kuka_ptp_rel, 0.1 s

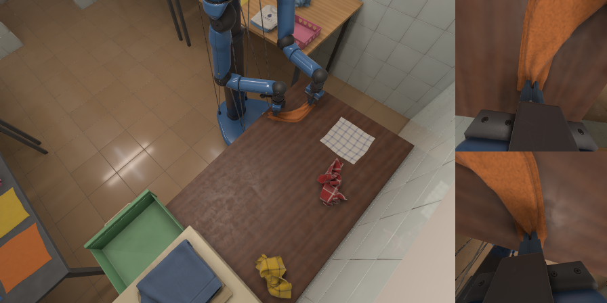R joints -24 -12 111 0 -99 -8, 337 -102 32, 0 1 -100, 53 -85 0, 4. L joints -18 4 94 0 -98 -73, 446 97 31, 1 0 -100, -100 2 -1, 4. Torso joints 720. Base. Camera 766 -811 1232, -35 25 -90, 71 70 -8

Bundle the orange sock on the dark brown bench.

R: PTP_REL {A1 -0.02, A2 0.00, A3 -0.08, A4 -0.01, A5 0.09, A6 0.02}
R: GRIP(1.9)
L: PTP_REL {A1 0.01, A2 -0.06, A3 0.05, A4 0.00, A5 0.02, A6 -0.01}
L: GRIP(2.5)
